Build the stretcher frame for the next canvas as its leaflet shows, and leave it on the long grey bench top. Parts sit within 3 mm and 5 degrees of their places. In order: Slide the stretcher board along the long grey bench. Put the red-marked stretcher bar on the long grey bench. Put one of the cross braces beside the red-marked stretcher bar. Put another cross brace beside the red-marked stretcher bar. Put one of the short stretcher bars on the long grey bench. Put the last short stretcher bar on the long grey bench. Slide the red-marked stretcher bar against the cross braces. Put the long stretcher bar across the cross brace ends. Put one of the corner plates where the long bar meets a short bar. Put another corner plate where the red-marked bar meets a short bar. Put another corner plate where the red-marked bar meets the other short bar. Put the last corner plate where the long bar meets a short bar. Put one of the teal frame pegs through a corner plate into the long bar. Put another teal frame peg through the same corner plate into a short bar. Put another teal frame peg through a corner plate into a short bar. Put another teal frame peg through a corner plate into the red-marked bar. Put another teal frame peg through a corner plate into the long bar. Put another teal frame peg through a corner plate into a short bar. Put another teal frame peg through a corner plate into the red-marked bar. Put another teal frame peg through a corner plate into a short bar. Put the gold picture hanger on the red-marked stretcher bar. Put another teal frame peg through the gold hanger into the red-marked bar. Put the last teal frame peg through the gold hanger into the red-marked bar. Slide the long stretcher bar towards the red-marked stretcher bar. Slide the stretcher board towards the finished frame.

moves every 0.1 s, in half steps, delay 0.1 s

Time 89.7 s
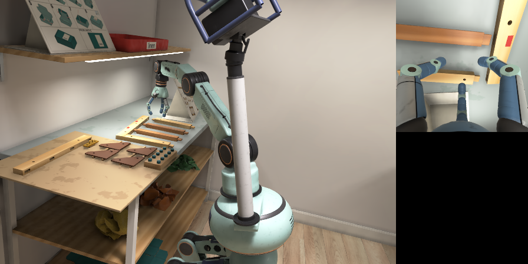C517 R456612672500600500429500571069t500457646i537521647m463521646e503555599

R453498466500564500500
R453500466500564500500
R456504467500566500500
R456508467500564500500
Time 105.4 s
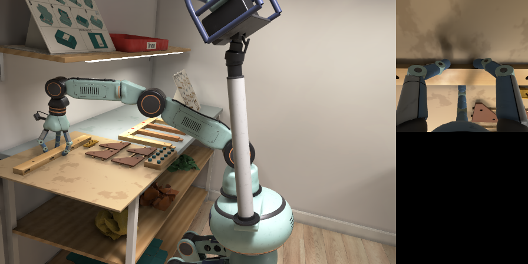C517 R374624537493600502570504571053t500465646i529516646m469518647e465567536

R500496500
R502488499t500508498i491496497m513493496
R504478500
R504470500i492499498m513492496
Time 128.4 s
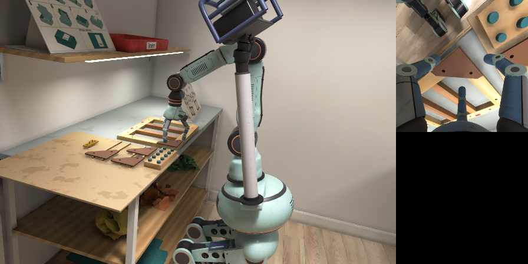C517 R482616588500600500400500490093t500446646i547527646m453527647e555511570

R450490420498496501500
R445492416500496500500
R445494416497496499500
R445496416497496499500
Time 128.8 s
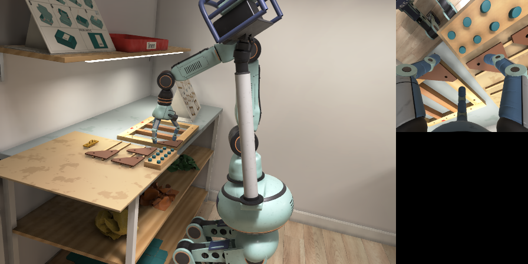C517 R471612572500600501401500487093t500446646i547527646m453527647e548512575

R444496414498494501500
R445494416
R445494416498496501500
R446498418498496501500
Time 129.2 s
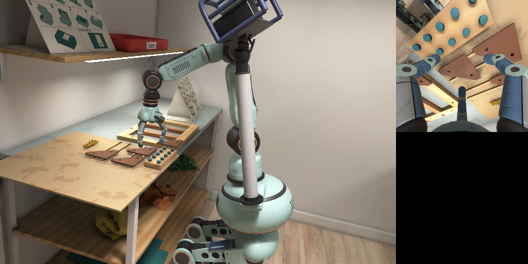C517 R459611553500600501401500484093t500446646i547527646m453527647e535514573

R449502423498496501500
R457508435498496501500
R471518452
R483522471
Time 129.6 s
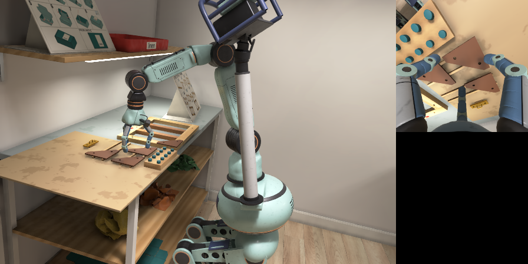C517 R448611537500600501402501481093t500446646i547527646m453527647e522519567

R493520490
R499516498
R501512502
R500506500
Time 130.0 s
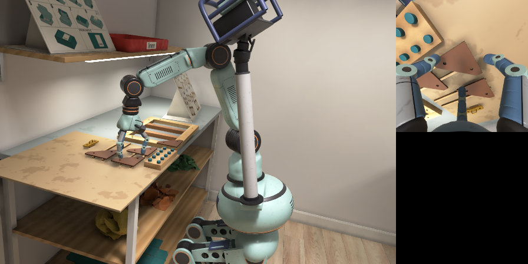C517 R445616533500600500402500481093t500446646i547527646m453527647e519521565

R500502500
R500502500
hold
hold
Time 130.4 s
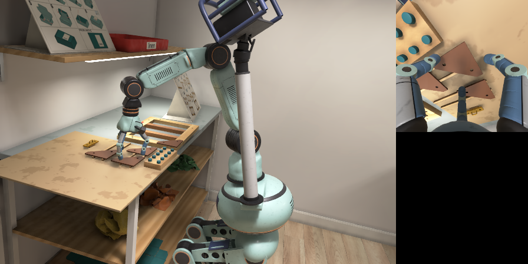C517 R445617533500600500402500481093t500446646i547527646m453527647e518521565

hold
R506516499500494500500t500503500i496498500m503498500
R510534497500490500500t500507500i492495500m508495500
R507536496500492500500t500501500i499500500m501499500
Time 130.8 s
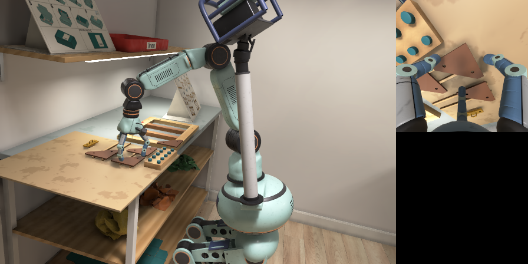C517 R446619533500600500402500478089t500448646i545526646m454526647e518521565

R504528498t500498500i502501500
R502522499
R500514500
R498506501
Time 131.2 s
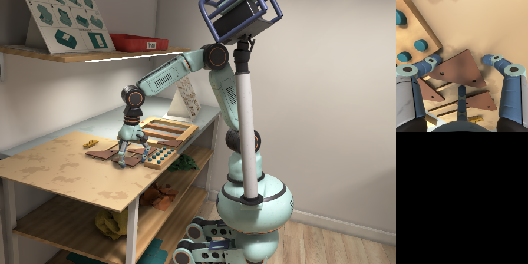C517 R447625532500600500403500476088t500448646i545526646m455526647e516522564

hold
R500500500
hold
Rt500506500i495497500m505497500
Rt500512500i489494500m510494500
Rt500512500i490494500m510494500
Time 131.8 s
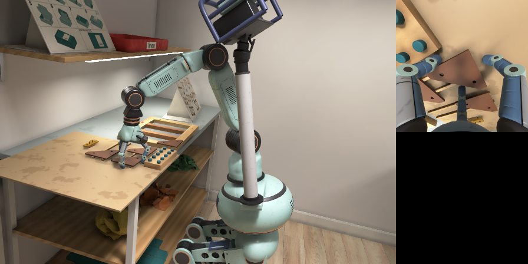C517 R447625532500600500403500476083t500451646i543525646m457525647e516522564

Rt500512500i490494500m510494500
Rt500501500i498499500m502499500
Rt500503499i494497499m506497499
Rt500504499i493496498m507496498
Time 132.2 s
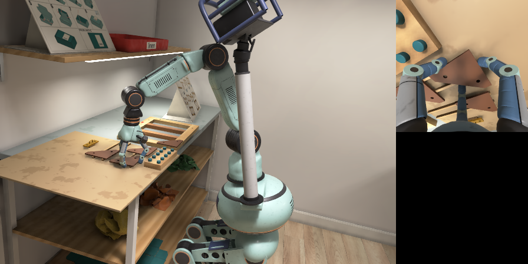C517 R447625532500600500403500476068t500459647i536521647m463521647e516522564

R500492500
R500484500
R500474500i494498499
R499466503500502500500
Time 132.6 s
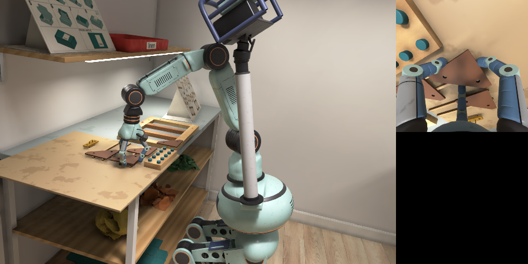C517 R447623532500600500403500476067t500459647i536520646m463521646e517521564

R496462518500510500500
R490464537500520500500
R482474561500536500500
R477484582500550500500
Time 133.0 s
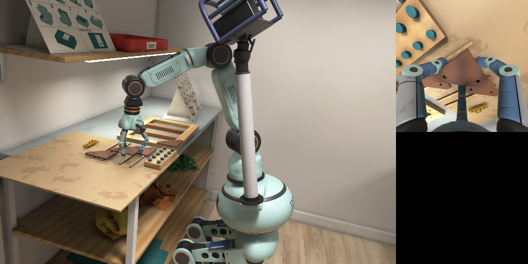C517 R445615538500600500401500487067t500459647i536520646m463521646e520520567

R474492597500556500500
R473496604502560499500
R471500605502562499500i494499499m507496499
R471500605502560499500
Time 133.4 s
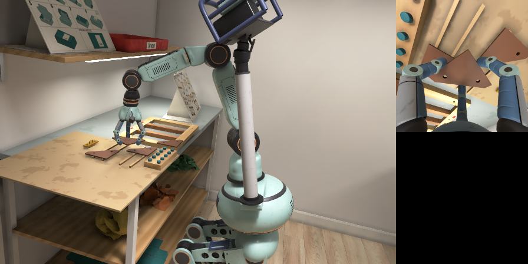C517 R440614559500600500405500530067t500459647i535520646m463521646e520520571

R473500604503560501500
R471500605503562501500
R471500605500562500500
R472502602500560500500
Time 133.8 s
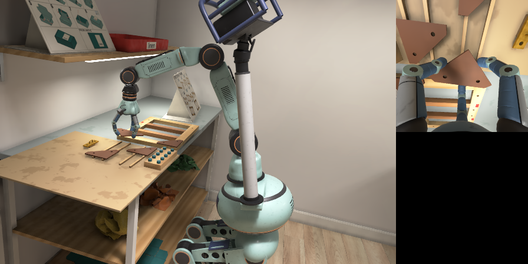C517 R435613579500600500424500566067t500459647i535520646m463521647e516522575

R475504599503558501500
R476508592503554501500
R481516571502542499500
R487524552502528499500
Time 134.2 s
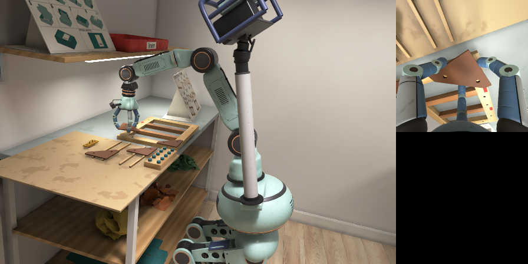C517 R428615603500600499463501593067t500459647i535520646m463521647e509527581

R493524526501514502500
R499520507
R500514500
R500508500
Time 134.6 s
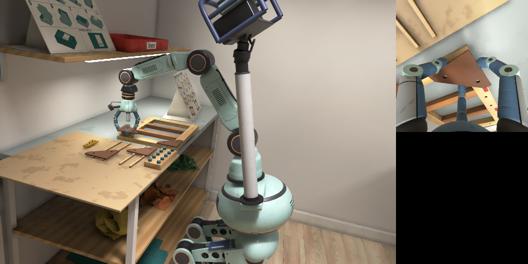C517 R427619608500600499472500596067t500459647i535520646m463521647e506530584

R500504500
hold
hold
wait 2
R503506496500508500500
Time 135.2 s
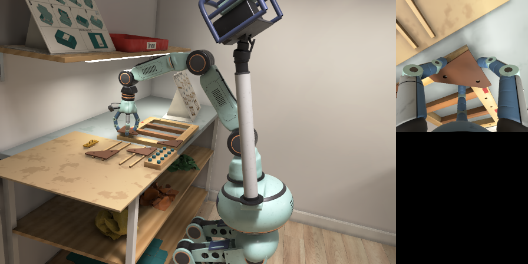C517 R427620608500600500472500596067t500459647i535520646m463521647e506530584

R503512494500516500500
R503516494500516500500
R502516495500512500500
R501512497
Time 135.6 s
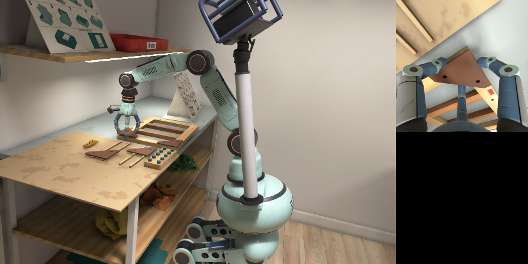C517 R428623607500600500482500598067t500459647i535520646m463521647e506530584

R502508499
hold
R500502500
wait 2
Rt500503499i495499499m506496499
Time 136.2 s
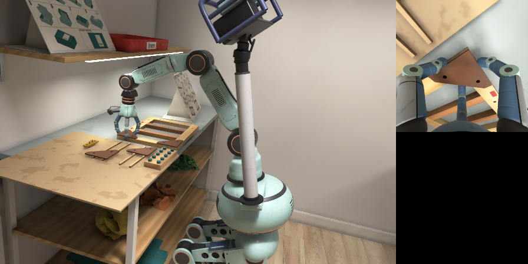C517 R428624607500600500483500599068t500459647i536521646m462521647e505530584

Rt500501500i498500500m502499500
Rt500499500i501501500m499501500
Rt500497500i503502500m497502500
R500500500t500495500i504502500m496503500
Rt500485500i512507500m488507500
Rt500488500m491505500
Ri507504500
hold
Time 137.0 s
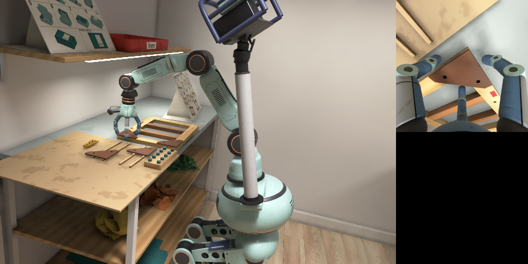C517 R428624607500600500483500599091t500446647i546527647m453527647e505530584

hold
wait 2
R500496500
R500480500
R499464498
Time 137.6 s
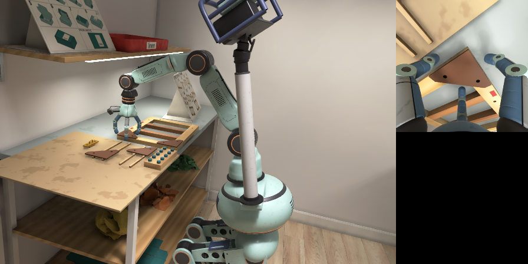C517 R428624607500600500483500599095t500444647i548528646m452528647e505530584

R499456485500490500500
R495458469500478500500
R493468447500462500500
R488478430500448500500
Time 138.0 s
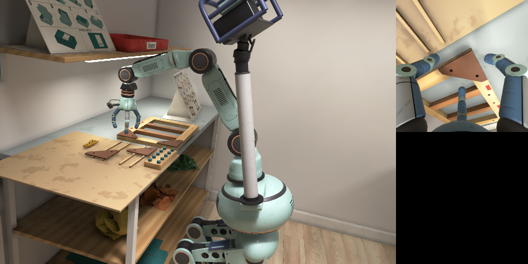C517 R427615602500600500471500596095t500444647i548528646m452528647e508528582

R487486419500442500500
R488492416500438500500
R489494413500436500500
R488494412500438500500
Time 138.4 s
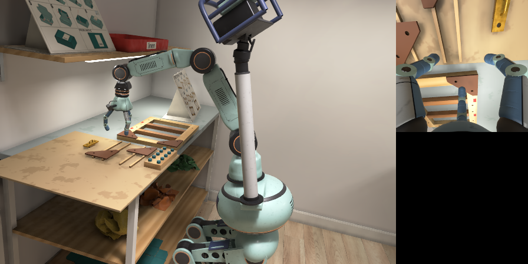C517 R424612584500600500432499574095t500444647i548528646m452528647e508527577

R488494412499438498500
R489494413499438498500
R487494414498436501500
R487496414498436501500
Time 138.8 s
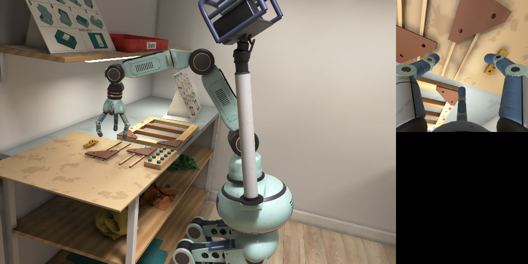C517 R422610565500600501406500534095t500444647i548528646m452528647e506528572

R487498414498440501500
R488500421500444500500
R491508435500452500500
R494518449498462501500
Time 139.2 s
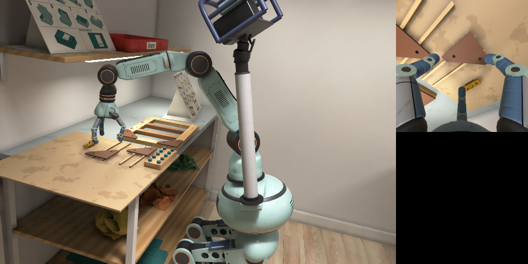C517 R419610547500600501401500490095t500444647i548528646m452528647e503531565

R497524472497480499500
R499524489
R500516500500500500500
R501510502
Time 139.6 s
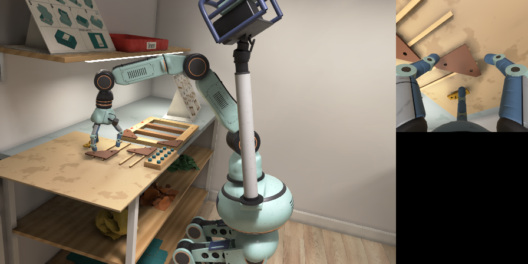C517 R418615542500600500403500477095t500444647i548528646m452528647e500533563

hold
R498502501
hold
hold
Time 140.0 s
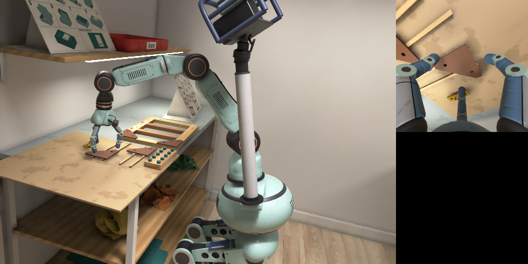C517 R418616542500600500403500477095t500444647i548528646m452528647e500533563

hold
R502512499
R502524499
R500534500500498500500
R501538502
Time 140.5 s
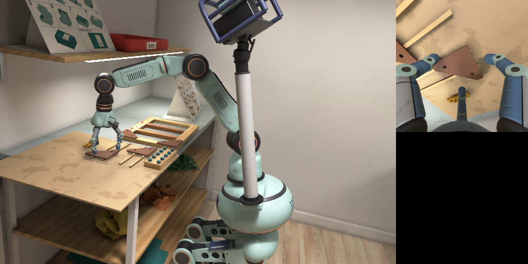C517 R418618542500600500403500477095t500444647i548528646m452528647e499533563

R501530502
R500518500
R500510500
hold
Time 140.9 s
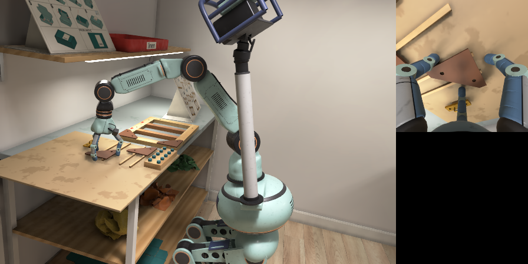C517 R418625542500600500403500476095t500444647i548528646m452528647e498535562

hold
hold
Rt500513500i490494500m510494500
hold
Rt500512500i490494500m510494500
